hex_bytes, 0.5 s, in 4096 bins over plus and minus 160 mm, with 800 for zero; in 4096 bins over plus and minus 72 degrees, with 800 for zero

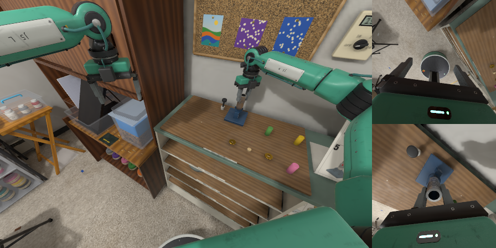R 299 377 610, 0 100 0, 97 0 25, 35. L -223 242 395, 0 100 0, 98 0 20, 110. Base. Camera 1381, 0 68 74, 100 0 0

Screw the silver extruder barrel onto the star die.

8007FE8277F6807B83C477FF8047FF800800800000800800800
